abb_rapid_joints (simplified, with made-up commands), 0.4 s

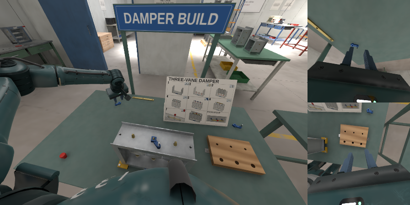R joints 106 100 -82 123 100 -94 4, 334 -421 321, 28 10 -96, 34 -94 0, 35. L joints 99 46 -117 89 71 -71 -83, 563 331 151, 28 30 -91, -74 68 0, 32. Torso joints 480. Base. Head 11 42. Camera 111 16 575, 73 14 -67, 19 -98 0
T_ROB_R: MoveAbsJ [106.0,100.3,-82.2,122.6,99.5,-94.1,3.8], v10, fine, tool0;
T_ROB_R: g_MoveTo 35.2;
T_ROB_L: MoveAbsJ [98.9,45.7,-116.8,89.3,71.0,-70.7,-82.7], v10, fine, tool0;
T_ROB_L: g_MoveTo 31.7;
Set_torso [480.1];
Set_base [0.0,0.0,0.0];
Set_head [10.8,42.0];

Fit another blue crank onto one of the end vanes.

T_ROB_R: MoveAbsJ [105.9,100.4,-82.3,122.7,99.4,-93.9,3.8], v10, fine, tool0;
T_ROB_L: MoveAbsJ [90.7,40.6,-117.0,64.0,76.6,-59.3,-100.3], v300, fine, tool0;
Set_torso [481.4];
Set_base [0.0,0.2,0.0];
